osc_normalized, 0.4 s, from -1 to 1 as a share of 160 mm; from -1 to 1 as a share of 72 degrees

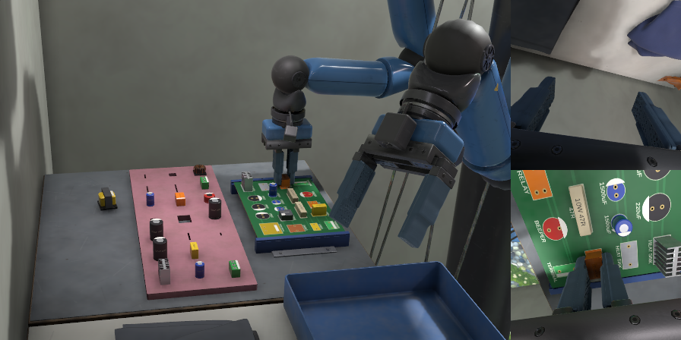R 270 -240 46, 1 0 -100, 93 -37 1, 17. L 606 380 315, 65 20 -73, -7 98 20, 94. Base. Camera 1129 908 700, -52 -75 -41, -83 55 3

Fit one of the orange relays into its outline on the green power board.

[0.003, 0.005, -0.052, 0.000, 0.000, 0.000, 0.85, 0.000, 0.000, 0.000, 0.000, 0.000, 0.000, -1.00, 0.000, 0.000, 0.000]
